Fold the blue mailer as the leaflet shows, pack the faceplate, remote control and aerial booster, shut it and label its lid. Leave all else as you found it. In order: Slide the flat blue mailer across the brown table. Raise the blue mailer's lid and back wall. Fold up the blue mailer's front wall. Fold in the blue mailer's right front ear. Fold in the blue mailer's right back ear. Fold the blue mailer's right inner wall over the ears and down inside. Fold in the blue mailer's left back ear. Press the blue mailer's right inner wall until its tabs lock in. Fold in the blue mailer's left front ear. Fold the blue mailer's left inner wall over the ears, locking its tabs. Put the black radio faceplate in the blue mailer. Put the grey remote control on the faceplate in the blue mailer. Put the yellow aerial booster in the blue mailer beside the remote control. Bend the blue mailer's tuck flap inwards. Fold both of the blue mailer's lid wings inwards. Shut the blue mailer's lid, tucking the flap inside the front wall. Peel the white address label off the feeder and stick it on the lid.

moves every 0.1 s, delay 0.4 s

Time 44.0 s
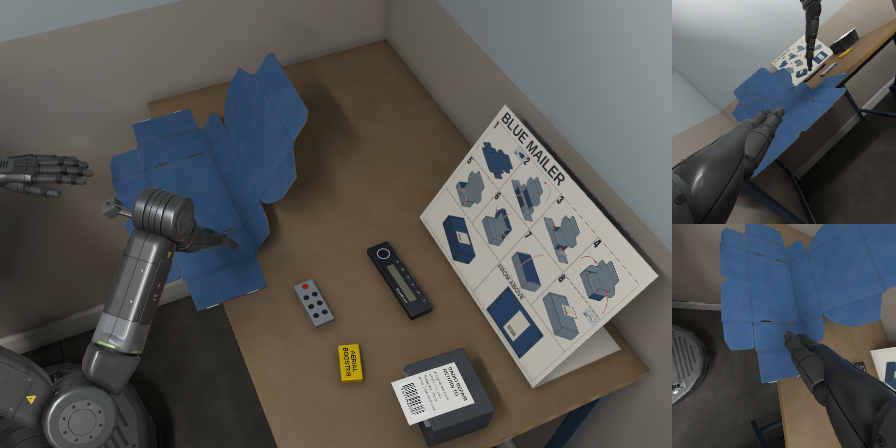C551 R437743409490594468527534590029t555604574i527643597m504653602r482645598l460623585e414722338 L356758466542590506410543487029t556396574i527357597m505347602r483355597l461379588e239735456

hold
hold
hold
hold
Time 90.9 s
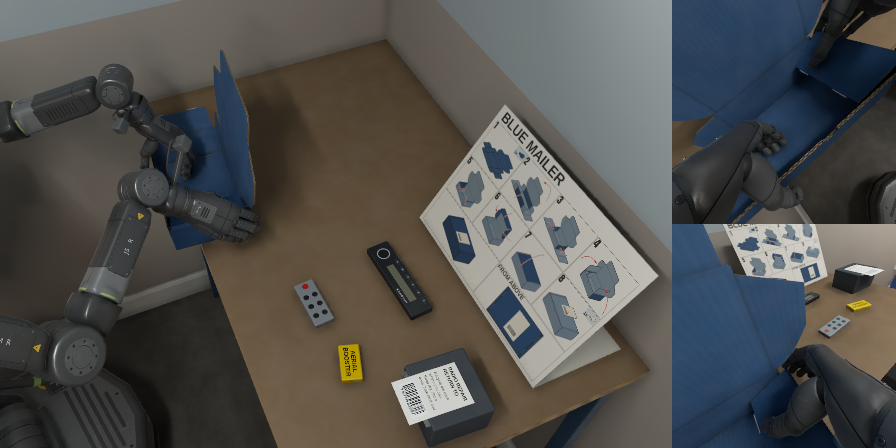C551 R451755458523576560586513451076t517500624i521591626m504591625r487591622l473592608e396736369 L409764493482596480403479488062t515492624i521413625m504418624r488416621l472417609e320727486

R498505497499507501500t498529493i500487498m500492499r500495500l500495500 Lt500499500
R498505497499507501500t497517496i500487498m500490500r500495500l500495500
R498504498498507502500t497505499i500492499m500492500r500492500l499495500
R498503498499507502500t499498500i500500501m500499500r500498500l500498500
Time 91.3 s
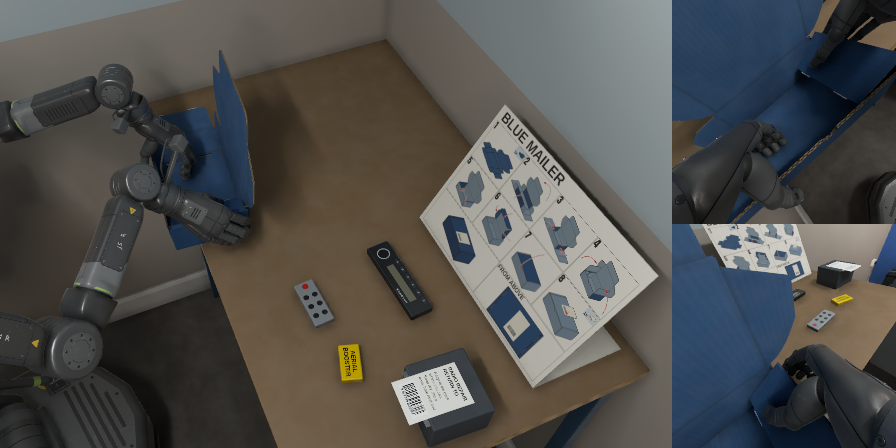C551 R449757457527577557580515442043t520522624i521578626m504582624r487585622l473587610e393737372 L409764493482596480403479488064t515494625i521412625m504417624r488417621l472417609e320727486

R497502499499506502500t501499501l500501500
R497504499498506502500t501500500i500502500m500504500r500503500l501501500
R497504501498507502500t497496501i500501500m500501501r500499500l500501500
R498504500498507502500t494495501m500502501r500493500l500495500
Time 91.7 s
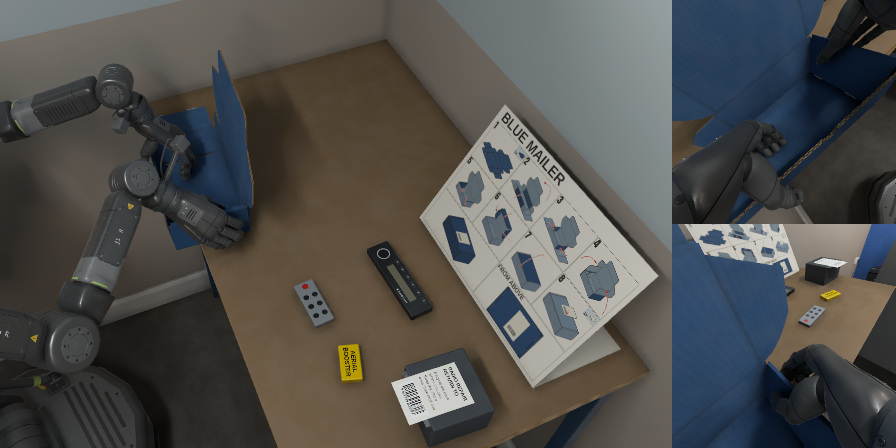C551 R448758456531579554574516435025t519531622i521570624m504573624r487578622l472581609e391737374 L409764493482596480403479488064t515494624i521412625m504417624r488418621l472417609e320727486

R498503500498506502500t494493501m500499501r500496500l500496500
R499502500498505502500i500498500m500496500r500496500l500496500
R499501501498504502500i500497500m500495500r500495500l500496500
R500500501498503501500t499499500i500496500m500495500r500494500l500496500
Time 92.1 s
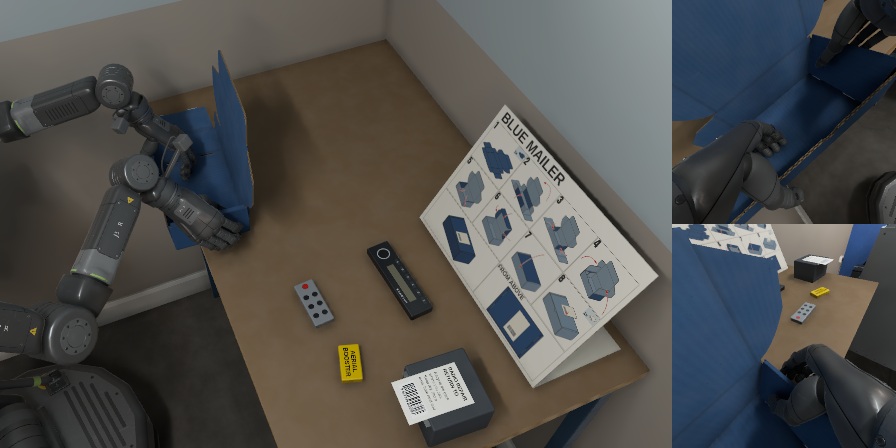C551 R447760456533580549567516428033t520526623i521572625m504576625r487579622l473582609e390736378 L409764493482596480403479488064t515494624i521412625m504417624r488418621l472417609e320727486

R501499501498503501500i500496500m500495500r500494500l500496500
Ri500496500m500495500r500494500l500496500
R500499500499502500500t499500500i500496500m500495500r500495500l500495500
R500499500499502500500i500496500m500495500r500495500l500496500
